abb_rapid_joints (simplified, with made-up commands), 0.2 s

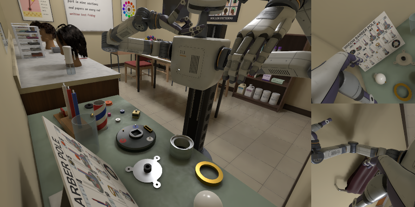R joints 96 35 -67 118 -21 32 -44, 326 102 520, -27 76 59, -25 53 -81, 96, tips 15 -12 123, 23 106 124, 6 106 125, -10 40 67, -21 39 60. L joints 109 68 -70 99 90 -91 20, 520 360 383, 0 0 -100, -98 20 0, 96, tips 15 12 123, 21 -106 124, 4 -106 125, -13 -107 122, -28 -104 102. Torso joints 574. Base. Camera 932 446 470, -69 -58 -44, -66 75 5
T_ROB_R: MoveAbsJ [96.1,34.7,-67.1,117.5,-21.1,32.4,-44.4], v10, fine, tool0;
T_ROB_R: g_MoveTo 96.0;
T_ROB_R: Set_thumb [15.1,-12.3,123.0];
T_ROB_R: Set_index [23.2,105.6,124.3];
T_ROB_R: Set_middle [6.1,106.3,125.3];
T_ROB_R: Set_ring [-10.1,40.0,66.6];
T_ROB_R: Set_little [-21.1,38.6,60.0];
T_ROB_L: MoveAbsJ [109.3,68.4,-70.5,98.9,90.4,-90.9,20.2], v10, fine, tool0;
T_ROB_L: g_MoveTo 96.0;
T_ROB_L: Set_thumb [15.0,12.0,123.1];
T_ROB_L: Set_index [21.1,-105.6,124.2];
T_ROB_L: Set_middle [4.0,-106.2,125.3];
T_ROB_L: Set_ring [-12.6,-106.9,121.5];
T_ROB_L: Set_little [-28.2,-104.4,102.2];
Set_torso [573.6];
Set_base [0.0,0.0,0.0];

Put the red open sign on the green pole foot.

T_ROB_R: MoveAbsJ [91.8,40.0,-65.1,121.4,-4.2,17.0,-37.5], v400, fine, tool0;
T_ROB_R: Set_thumb [14.9,-12.0,123.1];
T_ROB_R: Set_index [22.6,105.6,124.3];
T_ROB_R: Set_middle [5.4,106.3,125.3];
T_ROB_R: Set_ring [-10.2,40.0,66.5];
T_ROB_R: Set_little [-21.4,38.9,60.6];
T_ROB_L: MoveAbsJ [109.5,68.3,-70.4,98.7,90.5,-91.1,20.2], v10, fine, tool0;
Set_torso [572.7];
